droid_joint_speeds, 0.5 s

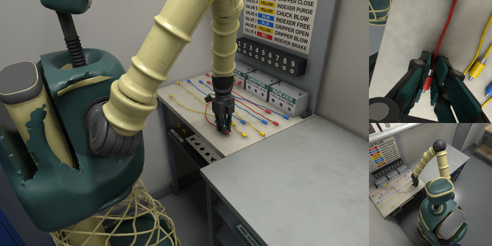R joints 148 11 22 133 -50 -28 142, 524 -115 897, 1 -1 -100, 99 15 1, 12. Torso joints 578. Base. Camera -24 -911 1585, 35 75 -56, 88 -47 -9

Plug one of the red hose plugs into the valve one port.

[-0.03, 0.14, 0.37, -0.27, 0.11, -0.48, -0.45, 1.00, -0.003, 0.000, 0.000, 0.000]
